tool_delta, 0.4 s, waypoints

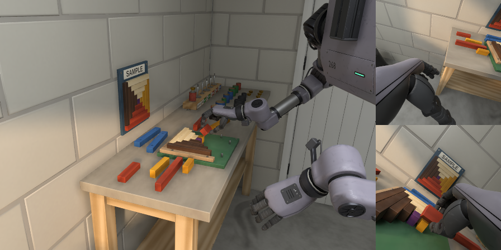R 91 465 1183, -53 82 20, -77 -57 28, 26, tips 15 26 124, 22 67 125, 5 67 125, -12 43 56, -28 40 50. L 234 457 664, 15 75 64, 95 -28 12, 96, tips 15 12 123, 26 -105 124, 5 -106 125, -16 -106 122, -40 -102 103. Base. Camera 1387, 1 36 93, 100 -2 0

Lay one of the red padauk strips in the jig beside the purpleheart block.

R498501500501500500485t501512497i499494498m500493498r500500500l500499501 L501500501500500500500 B496547499
